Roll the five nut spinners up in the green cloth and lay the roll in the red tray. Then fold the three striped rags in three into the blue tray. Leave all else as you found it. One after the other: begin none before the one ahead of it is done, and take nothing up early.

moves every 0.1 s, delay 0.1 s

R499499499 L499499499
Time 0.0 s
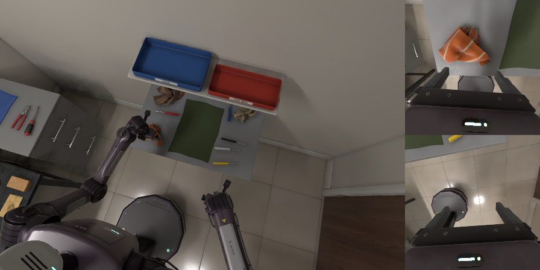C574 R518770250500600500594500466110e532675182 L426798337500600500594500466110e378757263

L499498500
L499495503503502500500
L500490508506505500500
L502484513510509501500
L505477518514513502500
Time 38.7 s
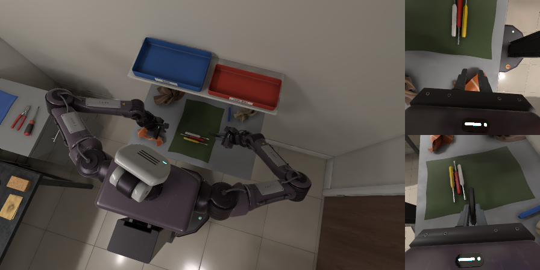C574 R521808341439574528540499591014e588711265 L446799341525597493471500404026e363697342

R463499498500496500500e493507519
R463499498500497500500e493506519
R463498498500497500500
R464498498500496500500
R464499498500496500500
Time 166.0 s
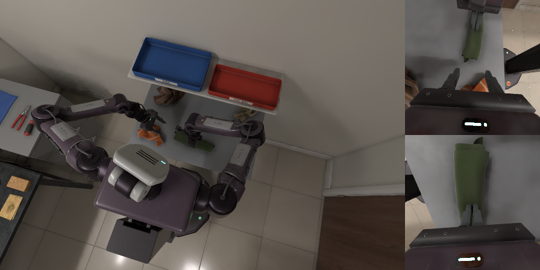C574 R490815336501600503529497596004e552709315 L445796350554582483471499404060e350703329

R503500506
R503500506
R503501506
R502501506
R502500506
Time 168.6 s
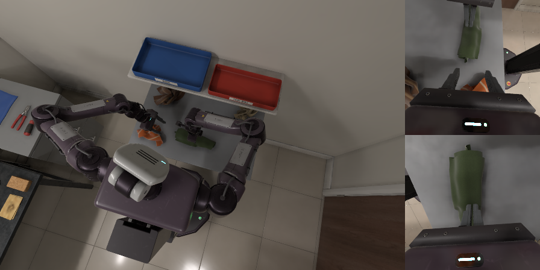C574 R491810342501600504529496596004e552707316 L445796350554582483471499404060e350703329

R499499496500500500540
R498500493500500500540
R497501493500500500540
R498503493499500500540
R499505495499500500540
R500508497500500500540
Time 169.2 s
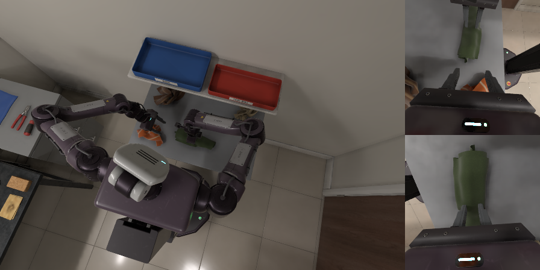C574 R490811339501600503528497596034e551708316 L445796350554582483471499404060e350703329

R500509499501500501540
R500509499500500501530
R501510499500500500500
R501510499
R501509499
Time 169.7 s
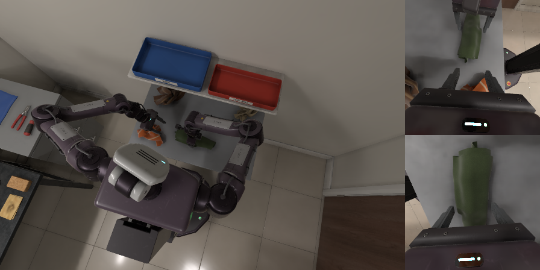C574 R490816339501600503528497596088e550711315 L445796350554582483471499404060e350703329

R500509499
R500509499
R500507499
R501504499
hold
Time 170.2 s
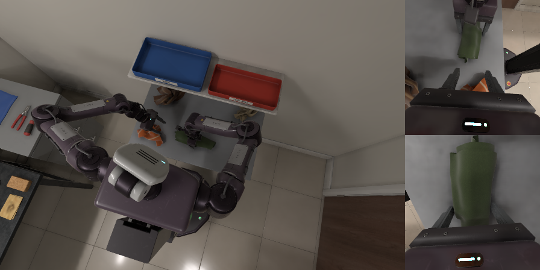C574 R489821339501600503528497596088e549714315 L445796350554582483471499404060e350703329

hold
hold
R500499499500500500495
hold
hold
R501499499500500500495
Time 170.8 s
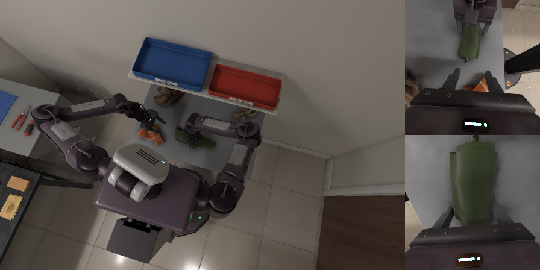C574 R489822339501600503528497596083e549714315 L445796350554582483471499404060e350703329

hold
R500499499500500500495
hold
R500500499500500500495
R501500498
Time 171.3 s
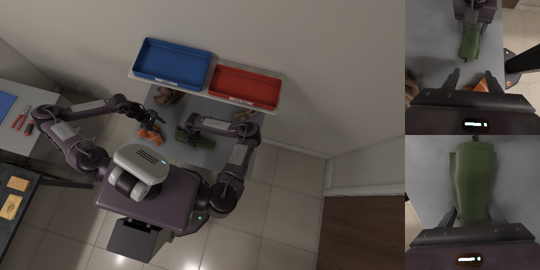C574 R489821339501600503528497596073e549714315 L445796350554582483471499404060e350703329

R501500498501500500495
Re500497501
R501499499500500500495
hold
R500499499500500500495
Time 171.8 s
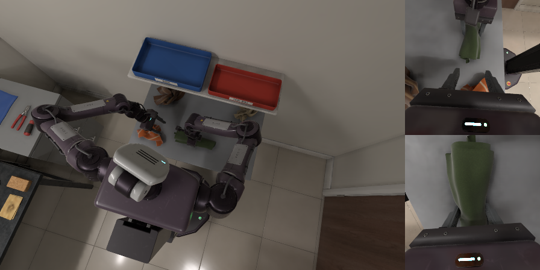C574 R490822339501600503528497596059e549713315 L445796350554582483471499404060e350703329

hold
R501500499500500501495
R501500499
R501499499500500500495
hold
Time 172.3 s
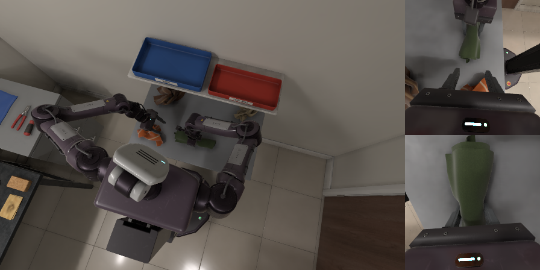C574 R489822339500600503529497596049e549713315 L445796350554582483471499404060e350703329

R500500499500500500495
hold
R501500499500500500495
hold
R501500499500500500495
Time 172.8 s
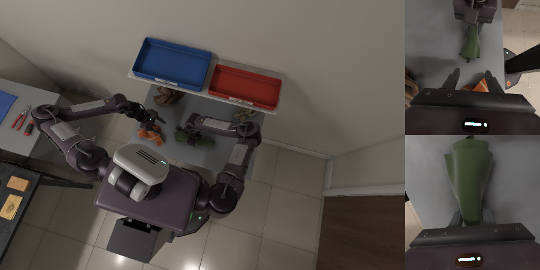C574 R489821339501600503529497596039e549713315 L445796350554582483471499404060e350703329

hold
R501500498500500500495
hold
R501501498500500500495
hold
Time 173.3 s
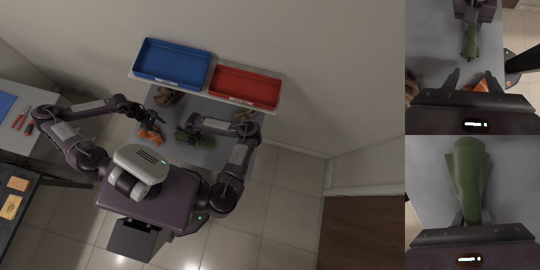C574 R489821339501600503529497596032e549713315 L445797350554582483471499404060e350703329

R501500498500500500495
hold
hold
hold
hold
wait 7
